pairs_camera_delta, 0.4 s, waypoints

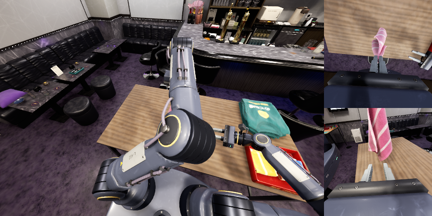R 281 143 635, -84 -10 53, 44 -69 58, 32. L 67 -65 551, 0 64 76, 97 19 -16, 3. Base. Camera 822, 0 -65 -76

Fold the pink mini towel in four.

R: position x=+0 y=+0 z=+0 | L: position x=+0 y=+0 z=+0 rotation rx=+0.0 ry=+0.0 rz=-0.1 grip=-2
